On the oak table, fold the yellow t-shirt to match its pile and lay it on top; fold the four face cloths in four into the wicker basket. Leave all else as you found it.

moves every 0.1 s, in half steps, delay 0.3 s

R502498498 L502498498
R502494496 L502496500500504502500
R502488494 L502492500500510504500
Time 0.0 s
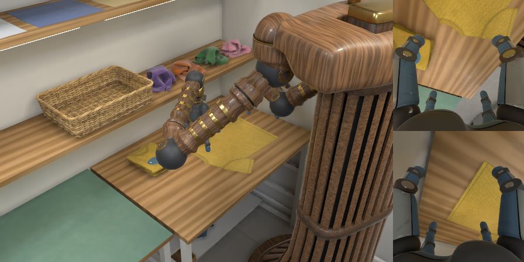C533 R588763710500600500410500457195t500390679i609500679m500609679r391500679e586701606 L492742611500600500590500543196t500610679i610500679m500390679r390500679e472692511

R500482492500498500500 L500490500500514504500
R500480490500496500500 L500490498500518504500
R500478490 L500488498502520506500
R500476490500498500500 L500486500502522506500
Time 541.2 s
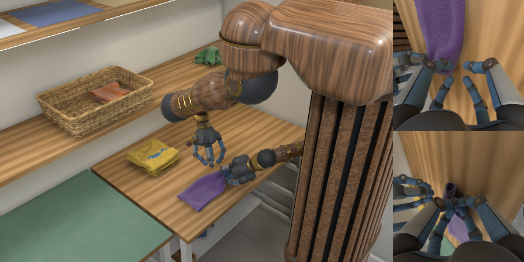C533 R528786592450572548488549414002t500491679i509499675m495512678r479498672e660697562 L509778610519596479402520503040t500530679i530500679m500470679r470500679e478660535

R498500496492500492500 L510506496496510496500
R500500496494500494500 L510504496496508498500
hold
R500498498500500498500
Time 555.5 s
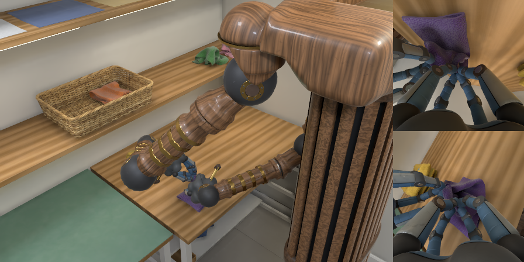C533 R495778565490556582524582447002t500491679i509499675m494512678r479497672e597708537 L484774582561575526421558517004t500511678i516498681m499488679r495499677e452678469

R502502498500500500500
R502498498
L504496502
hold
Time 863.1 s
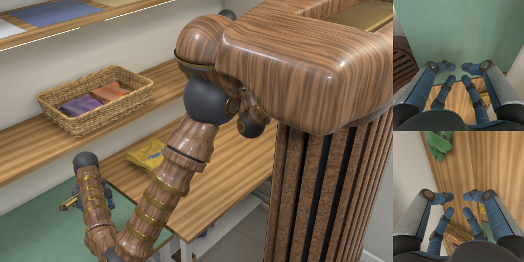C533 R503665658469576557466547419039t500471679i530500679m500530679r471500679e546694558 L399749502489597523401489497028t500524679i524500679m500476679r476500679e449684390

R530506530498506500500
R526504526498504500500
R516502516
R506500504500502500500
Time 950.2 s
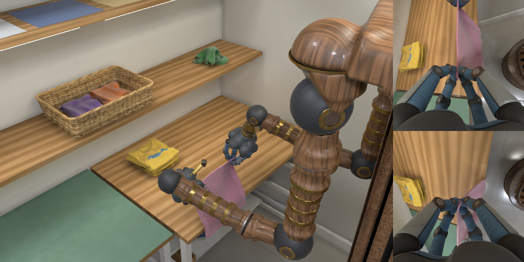C533 R530749575473593526498526404002t500490679i510504679m499512680r489497679e641709513 L488750531525571566597484482000t500510680i514498679m502491682r490502681e559709430

R474526526498500498500 L476526524498500498500
R476528524498500498500 L476528524498500498500
R478528522496500498500 L476528522498498498500
R480530520496500498500 L480530520496498496500
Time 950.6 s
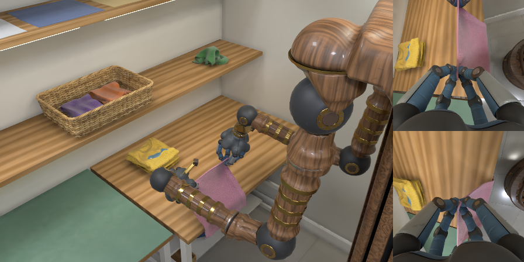C533 R524755581476594524499524403002t500490679i510504679m499512680r489497679e632708517 L482755538526572564596481482000t500510680i514498679m502491682r490502681e547708430

R482530520498500498500 L480530518
R482530520498500498500 L482528518498500498500
R484528518498500496500 L484528518496500498500
R484526518498500496500 L484526518496500498500
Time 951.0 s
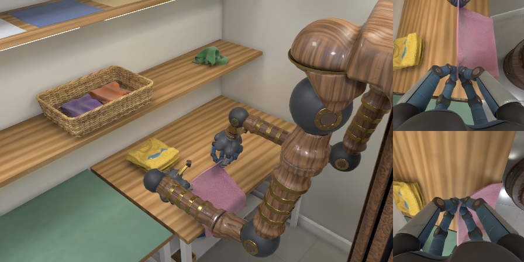C533 R518762586478595521499521402002t500490679i510504679m499512680r489497679e625707521 L476762543528573563596478483000t500510680i514498679m502491682r490502680e536706431

R484524518496498498500 L482524516498500498500
R482518518 L482520516498498498500
R484516518498500498500 L482516516498498498500
R484514518 L484512518498500498500e454480516
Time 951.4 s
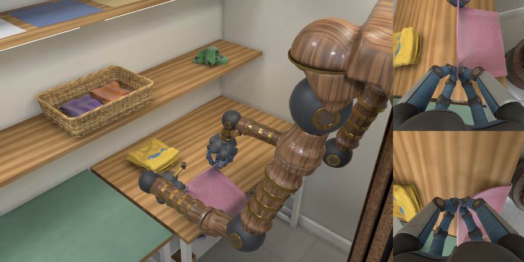C533 R514769591481596519500520402002t500490679i510504679m499512680r489497679e619705525 L472769547530574561595475483000t500510680i514498679m502491682r490502680e527704434

R484512518498500498500 L482510518498500498500e454478516
R484508516498500498500 L484510516
R484506516 L486508516498500500500
R488506514498500500500 L486504514498500500500
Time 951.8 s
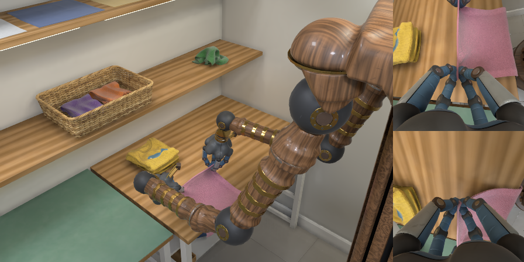C533 R510773595482597517500518402002t500490679i510504679m499512680r489497679e613703529 L468773551531574560595473483000t500510680i514498679m502491682r490502680e519700437

R490504512 L490502512498500498500
R494500508 L494500506
R500498502500500498500
hold
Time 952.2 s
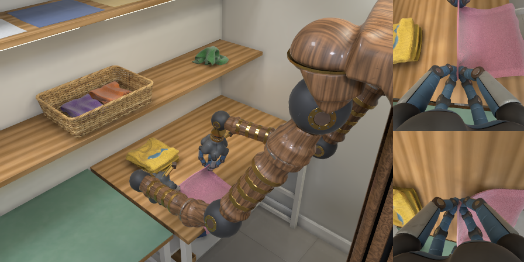C533 R506775598483597516501516401002t500490679i510504679m499512680r489497679e607700532 L464776555532575558595472483000t500510680i514498679m502491682r490502680e512696441

L504498498
hold
hold
hold
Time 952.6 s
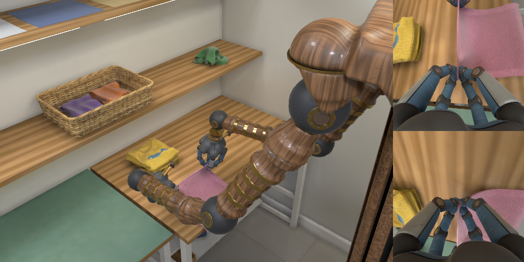C533 R505775599484597516501516401002t500490679i510504679m499512680r489497679e606700533 L463776556533574558594471484000t500510680i514498679m502491682r490502680e510695442

L504498500
hold
hold
R504498498500500502500
R508496496502500504500 L508496494502500504500
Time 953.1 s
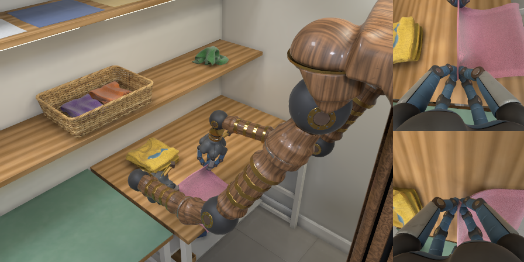C533 R505775599484597516501516401002t500490679i510504679m499512680r489497679e606700533 L463776556533575558594471484000t500510680i514498679m502491682r490502680e510695442

R512494492506500506500 L512494490506500506500
R516492486508500508500 L518490488508500506500
R520492484508500508500 L518490486508500508500
R520492484508500510500 L520490484508500510500
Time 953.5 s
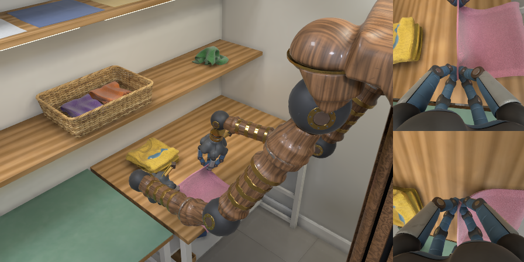C533 R506775599482597517500518402002t500490679i510504679m499512680r489497679e607700533 L463776555531574559595473483000t500510680i514498679m502491682r490502680e512696441

R522492482510500512500 L520490484508500510500
R524490480512500512500 L524490482510500510500
R526492478512500512500 L524490480510500510500
R526494476512500512500 L528492476510500510500
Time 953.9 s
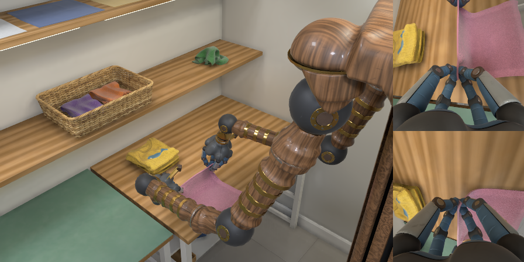C533 R509773596476594524499524403002t500490679i510504679m499512680r489497679e616704527 L467774552526572564596481482000t500510680i514498679m502491682r490502681e520701436

R528494474512500512500 L530494474512500510500
R532496474512500514500 L532496474512500510500
R534500474514500514500 L532498474510500512500
R534502472514500514500 L534500472510500512500
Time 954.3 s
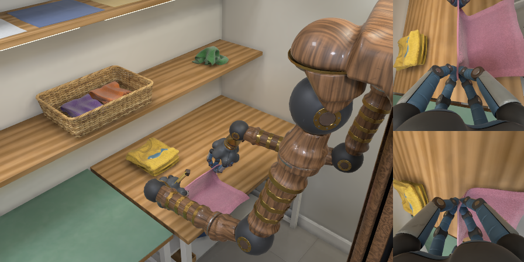C533 R514772591467589532496532405002t500490679i510504679m499512680r489497679e628708520 L472772548521569569598490481000t500510680i514498679m502491682r490502681e534706432

R534504470514500514500 L534504470512500512500
R534510470514500514500 L534508470512500512500
R534512470514500516500 L534512470510500512500
R534514472514500514500e562494478 L534514472510500510500
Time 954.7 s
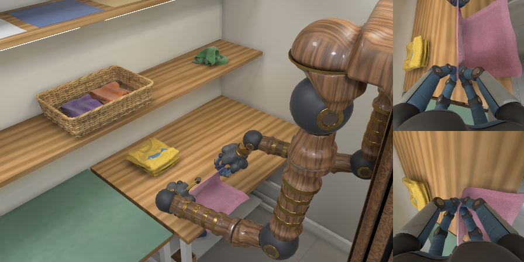C533 R521771585459582540492541409002t500490679i510504679m499512680r489497679e642709512 L479772542515564575598500480000t500510680i514498679m502491682r490502681e551709430

R534518472512500514500 L532516472510500510500
R532520472512500514500 L530518472510500510500
R530522472512500512500 L528520474510500510500e548496510
R528522474512500510500 L526522474510500510500
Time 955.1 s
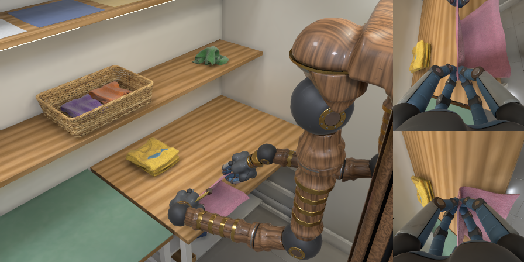C533 R528774579451573548488549414002t500490679i510504679m499512680r489497679e656709506 L486775536510559580598510481000t500510680i514498679m502491682r490502681e566709431

R526522476510500510500 L526522476508500508500
R526522478510500510500 L524520478508500508500
R524522478510500510500 L522520480506500508500
R522520480508500508500 L520518482506500506500
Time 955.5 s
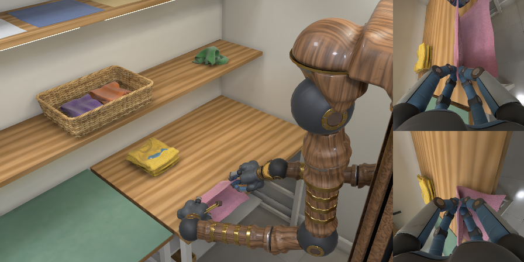C533 R534779574445564554483555418002t500490679i510504679m499512680r489497679e666707501 L492779530505553584596519482000t500510680i514498679m502491682r490502681e577708432

R520520482506500508500 L518516482506500506500
R518518484506500508500 L518516484506500504500
R514514486506500506500 L514512486504500504500
R510506492 L508506492
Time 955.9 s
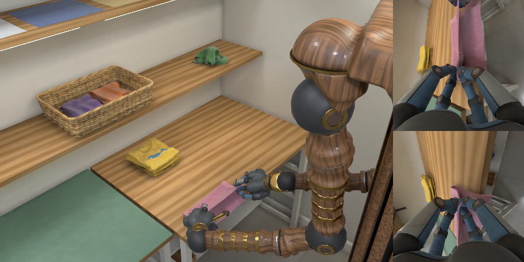C533 R539783569441557557479558421002t500490679i510504679m499512680r489497679e671706496 L496783526503549587595525483000t500510680i514498679m502491682r490502681e583707433

R504502496
hold
hold
hold
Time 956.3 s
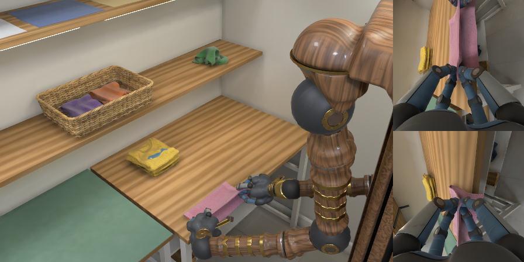C533 R541786567439553559478560423002t500490679i510504679m499512680r489497679e672705492 L498786524502547588595528483000t500510680i514498679m502491682r490502681e586707433

hold
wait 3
R504502500502500502500 L500502498502500502500
R504504498504500504500 L502504498
R504504498506500506500 L502504498504498502500
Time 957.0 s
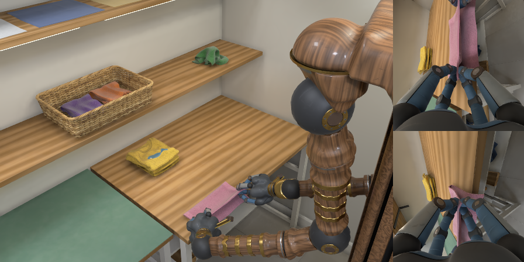C533 R541786567439553559478560423002t500490679i510504679m499512680r489497679e672705492 L498786524502547588595527483000t500510680i514498679m502491682r490502681e586707433

R506506498506500506500 L504504496
R506506496506500504500t500532476 L504504496502500504500
R504504498504500504500 L504502498
L502502498
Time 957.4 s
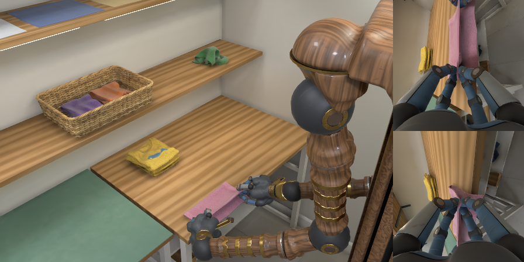C533 R541787567438550560476561425002t500491679i510504679m499512680r489497679e671705491 L498787524501546589594529484000t500510680i514498679m502491682r490502681e586707433

hold
hold
hold
hold
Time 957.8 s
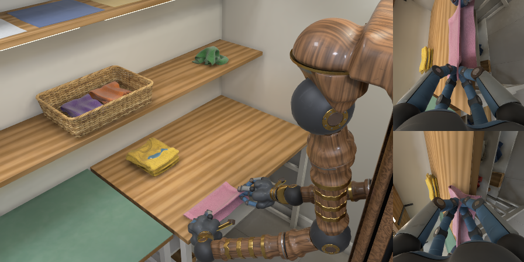C533 R542788567437547561475562426002t500491679i510504679m499512680r489497679e671704489 L499788524500545589594530485000t500510680i514498679m502491682r490502681e586706433

Ri457496463m501454461r542503464 Lt500466475i456502464m498550459r544498462
Rt500522484i468496475m501465473r531503476 Lt500476482i467502475m498537471r533498473
Rt500501495i493496492m501490490r508503492 Lt500497493i490502491m498509489r507498491
Rt500488499i512496499m501509498r490503499 Lt500514500i508502499m498485499r488498498
Rt500486500i514496500m501512499r487503501 Lt500514500i511502500m498485497r486498499
Rt500486502i515496502m500513501r486504503 Lt500513501i511502502m497484498r486498500
Rt500493501i508499502m500508501r492501502 Lt500504500i507501502m499492499r492499501
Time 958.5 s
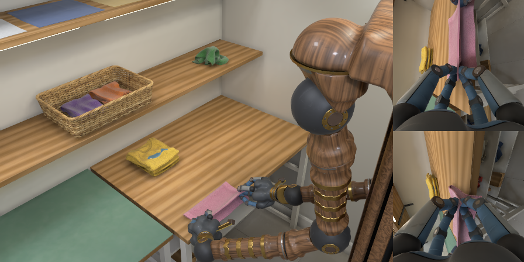C533 R542788567437547561475562426005t500488678i511504678m500513679r488497677e671704489 L499788524500545589594530485003t500512678i514498678m502489680r488502679e586706433

Rt500499501i502500501m500502501r498500501 Li502500501m500498501
Rt500502500r501500500 Lt500498499i498500499m501500500r497499501
Lt500493497i490500495m500508496r506499497
Ri499500500m500499500 Lt500489494i483500491m500515492r513500493
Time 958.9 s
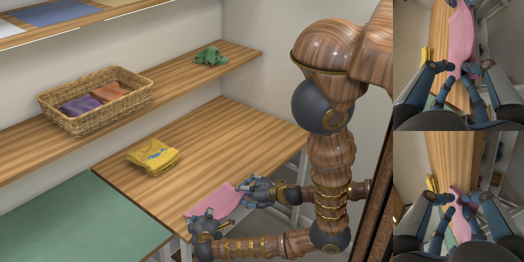C533 R542788567437547562474562426032t500474679i525500679m500525679r475500679e671704489 L499787523500545589594530485031t500525679i525500679m500474678r477500677e586706433

Lt500489494i483500491m500516491r515500492
L502498500t500497499i495500498m500505498r505500498
Lt500503502i503501502m499495503r496499503
Li504501502
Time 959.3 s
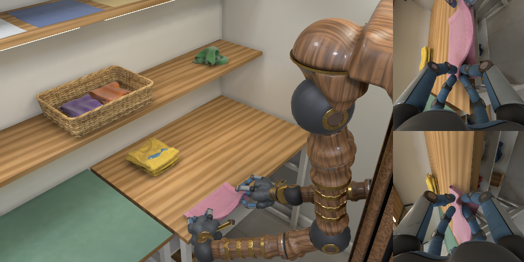C533 R542788567437547561474562426029t500476679i524500679m500524679r476500679e671705489 L498788523500545589594530485013t500517675i514500673m500484673r485500673e586706433

Lt500503502i503501502m499495503r496499503e500498510
Li503500502r497499502
Lm500497502r497500502e502498518
Lm500499501r498500501
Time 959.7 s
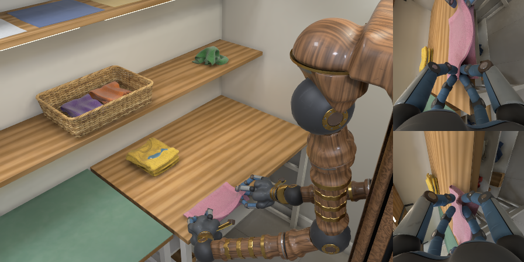C533 R542788567437547561474562426029t500476679i524500679m500524679r476500679e671704489 L499787524500545589594531485017t500519676i516500675m500482675r483500675e586706433

Le502498518
R506498494 L502496490
R514498488 L500494476498500496500i501500501m500499500
R520498480e514492480 L502492466496502494500t500501501i502500502m500498501r498500501
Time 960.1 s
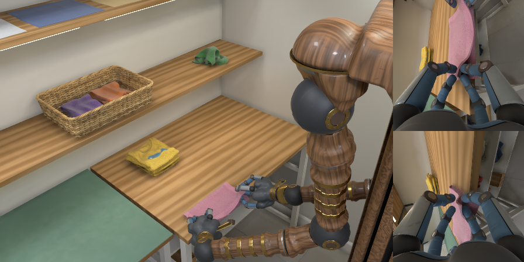C533 R542788567437547561474562426029t500476679i524500679m500524679r476500679e671704489 L499788524500545589594530485021t500520677i518500676m500479677r481500677e587706436

R524496476 L502490462494502494500
R524496476 L502486464492498492500t500504502i505500502m500497502r496500502
R524496478 L502480470488496492500t500503501i504500501m500498501e522494510
R524498478498500502500 L502476480484494494500
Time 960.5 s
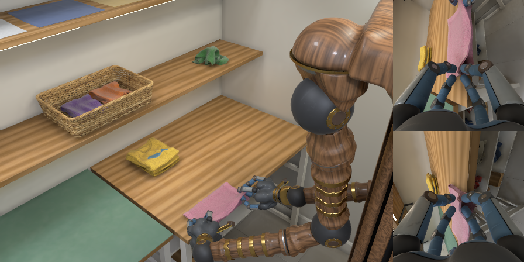C533 R545788564437547561475562426029t500476679i524500679m500524679r476500679e673703487 L499786518502547588595527483023t500521678i519500678m500478677r480500677e588705437

R520500482496502504500 L502470494480490492500
R518498484496502506500 L502466506476490492500e532486518
R514498486494504508500 L502464516474490494500e528486524
R512500490492506510500 L502464522476490494500e522490520
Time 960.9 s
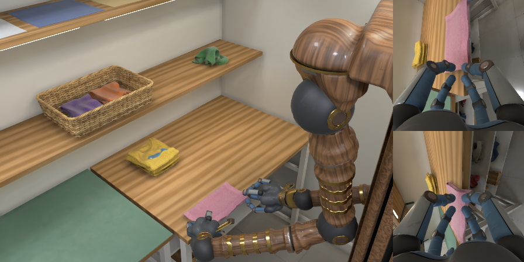C533 R550787559436547561474561425029t500476679i524500679m500524679r476500679e677701483 L499782512501556583597520485028t500524679i523500679m500476679r477500679e592704439

R508500492490506510500 L504466528476490492500
R504500494488506512500 L504470530476492492500
R502500498488508514500 L504472530478492494500
R500500500486508516500 L504476528480494494500
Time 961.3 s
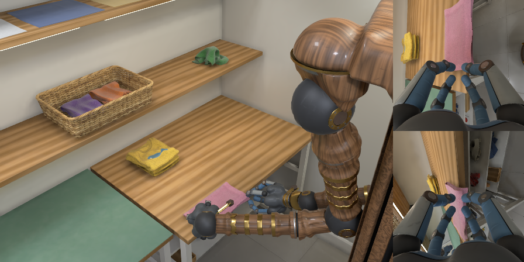C533 R553787557436546561467555423029t500476679i524500679m500524679r476500679e680700482 L499775516499571571599512490028t500524679i524500679m500476679r476500679e598702443

R498500500486508516500 L506480528482496492500
R498502500486508514500 L506482528484496492500
R498502502486508514500 L506484526484498494500
R498500502488506514500 L504486522486498496500
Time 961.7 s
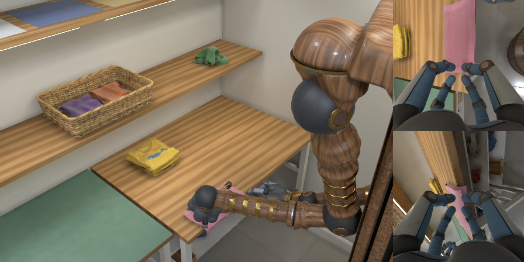C533 R553787557434545560457543420029t500476679i524500679m500524679r476500679e681700482 L500770522499582558600505494028t500524679i524500679m500476679r476500679e598702444

R500500502490506512500 L504490518488498496500
R500500500492504508500 L504492512492498496500
R500498500496502504500
hold
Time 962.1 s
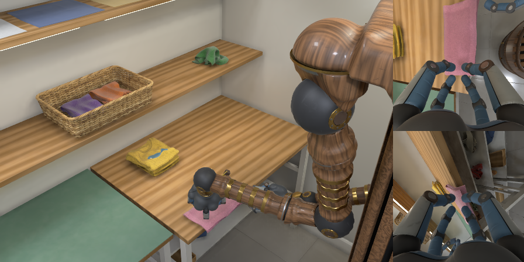C533 R552788557432544559449530419029t500476679i524500679m500524679r476500679e681700484 L501767528502588547600500496028t500524679i524500679m500476679r476500679e592704444

hold
hold
R500500498
Le494502490
Le488506482
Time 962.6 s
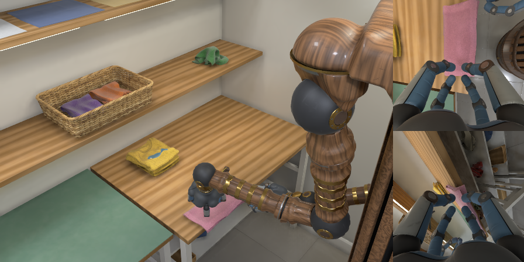C533 R552788557432544559447526419029t500476679i524500679m500524679r476500679e682700485 L501767529503589545600499496028t500524679i524500679m500476679r476500679e589704444

Le486506480
Le486506480
R502498498500500502500t500496500i504500500m500504500r496500500 L502498500498500500500t500504500i504500500m500497500r496500500
R502500500496502504500t500490500i510500500m500510500r490500500 L502498508494500498500
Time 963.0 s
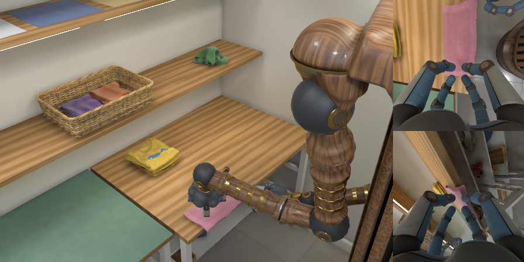C533 R552788557432544559447526419029t500476679i524500679m500524679r476500679e681700485 L501767529503589545600499496028t500524679i524500679m500476679r476500679e588705442

R500502500494504506500t500485500i515500500m500515500r485500500 L504496516492500496500t500503500i503500500m500497500r497500500
R500504498494504508500t500486500i515500500m500515500r485500500 L502496518492500494500
R500504498492504508500 L504496520490500494500
R500502498490504510500 L504496522488500494500
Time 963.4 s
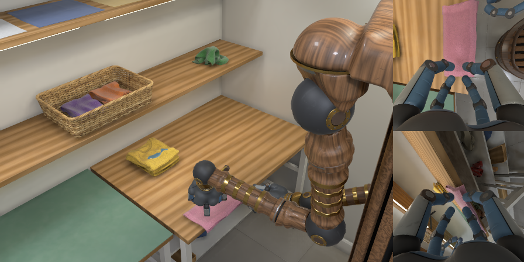C533 R552788557432544559446524419041t500469679i529500679m500530679r470500679e682700486 L502767530504590542600498496034t500527679i527500679m500474679r473500679e584706439

R500502498490504510500 L506496524488500494500
R500504498490504510500 L506494526490500494500
R500504498488506512500 L506498524488500494500
R500506498488506512500 L506500526486500494500e370494475
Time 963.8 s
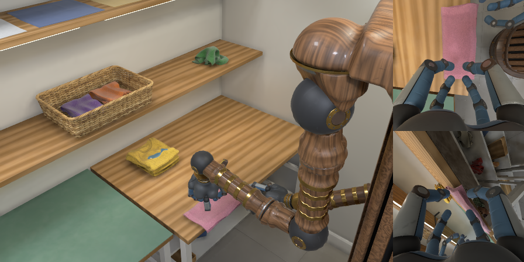C533 R552789557431543558442514420064t500458679i542500679m500542679r458500679e682701488 L503766535507594534600493497035t500527679i527500679m500473679r473500679e572708437

R500506498488506512500 L506500528488500492500e372484491
R502506498488506514500 L508498534488500492500e384476510
R502506498486506514500 L510498534488500494500
R500506498486506514500 L512500538488500496500
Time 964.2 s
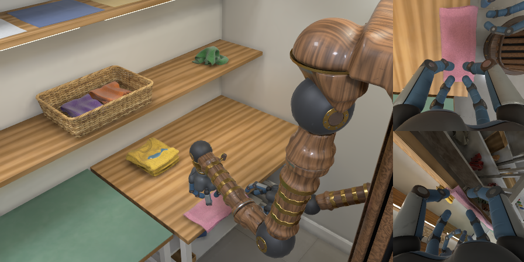C533 R551790557429542557438502422065t500458679i542500679m500542679r458500679e683701492 L504766541511596524599489499035t500527679i527500679m500473679r473500679e548708432

R500504500486506516500 L512502540490500496500
R502506500486506516500 L512502540490500496500
R500506498486506514500 L514506540490500498500
R500506498486506514500 L516508542492500498500
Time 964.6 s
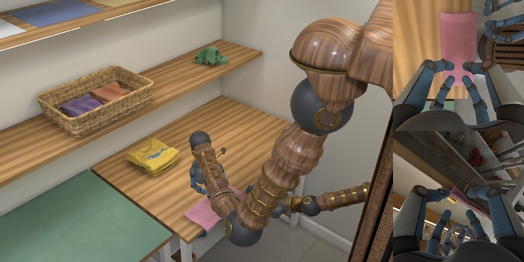C533 R551792557428540556435487426065t500458679i542500679m500542679r458500679e683702496 L506767548514598514599486500035t500527679i527500679m500473679r473500679e526703437

R500506498486506514500 L516510542492502500500
R502506498486506514500 L516512540492502500500
R500504498486506514500 L518514540492500500500
R500506498486508514500 L516516542494500502500
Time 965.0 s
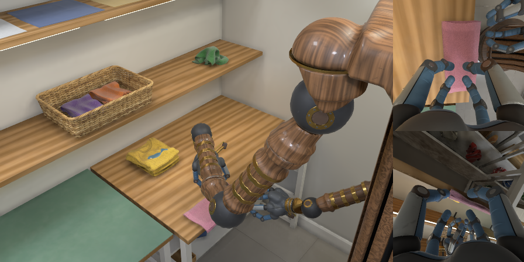C533 R551793557426538556434471431065t500458679i542500679m500542679r458500679e684702501 L509769557516599506599484502035t500527679i527500679m500473679r473500679e516697449

R500506498486508514500 L518516542494502502500
R500504498488506514500 L518516538494500502500
R500504498488504512500 L518516538496500502500
R500504498488504512500 L516516536496500502500
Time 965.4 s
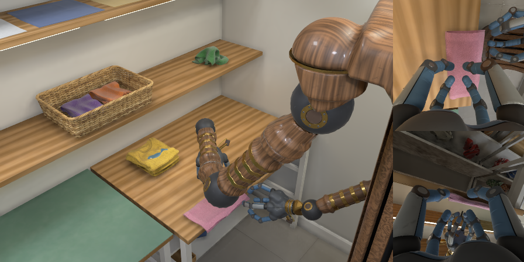C533 R551795557425536556434456439065t500458679i542500679m500542679r458500679e683703505 L512773567515599499599485502035t500527679i527500679m500473679r473500679e512690463

R500504498490506512500 L516516534496500502500
R500504498490506510500 L516516532498500504500
R500504498490504510500 L514514530498500504500
R500504498492504510500 L512512526
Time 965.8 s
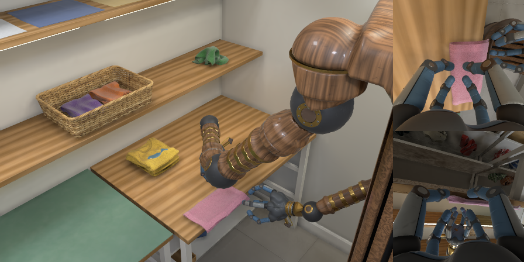C533 R551796557424533555437444446065t500458679i542500679m500542679r458500679e682703509 L516777575514599493599487502035t500527679i527500679m500473679r473500679e513684477

R500504496492504508500 L512512524500502502500
R500502496494504506500 L510512520498502504500
R500500498496502506500 L508506516
L504502506
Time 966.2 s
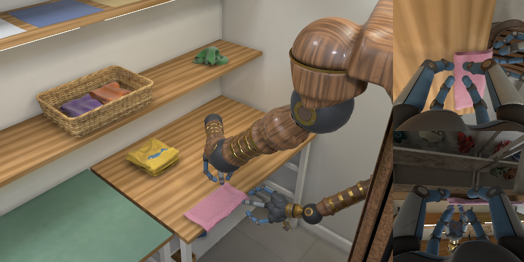C533 R550797557423531556439436453065t500458679i542500679m500542679r458500679e681704511 L519781582512599491599489502035t500527679i527500679m500473679r473500679e517678488

R500500498498500500500
L500498496
hold
hold
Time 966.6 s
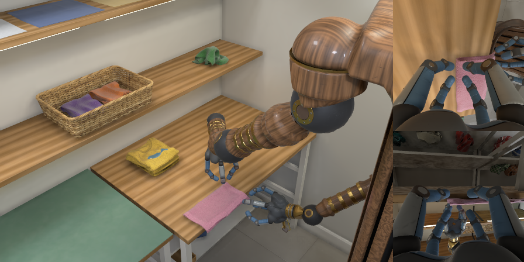C533 R550797557423530556441433455065t500458679i542500679m500542679r458500679e680704512 L521782585510599490599490502035t500527679i527500679m500473679r473500679e521674495

hold
R500498496
R498498496
hold
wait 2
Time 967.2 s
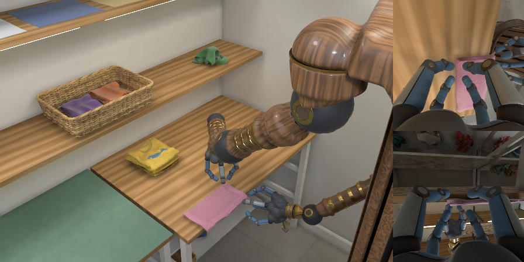C533 R550797557423531556441432456065t500458679i542500679m500542679r458500679e680704512 L520782585510599490599490502035t500527679i527500679m500473679r473500679e521674495

R498498502
R494498504
R490498506
R488498510
R486498512
